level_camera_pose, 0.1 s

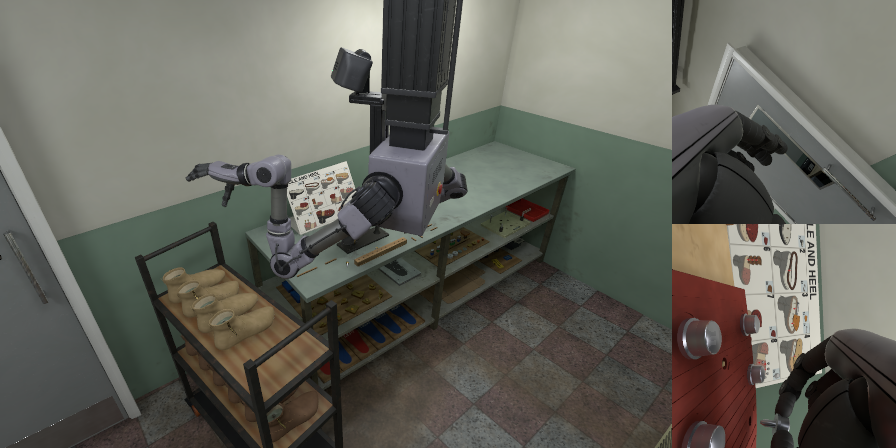R 162 1023 1844, 27 64 72, -83 -22 51, 3, tips 15 31 108, 22 55 110, 5 44 65, -12 42 58, -28 39 52. L -396 559 1089, -65 75 8, 70 64 -32, 96, tips 15 12 123, 26 -105 124, 5 -106 125, -16 -106 122, -40 -102 103. Base. Camera 1232, -2 54 84, 100 3 0
R540756711527564572417478551003t500500500i500500500m500500500r500500500l500500500 L401640522435575508570564468096t500500500i500500500m500500500r500500500l500500500 B500500500

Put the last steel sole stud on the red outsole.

R540756711527564572417478551000t501505498i500496498r500499501
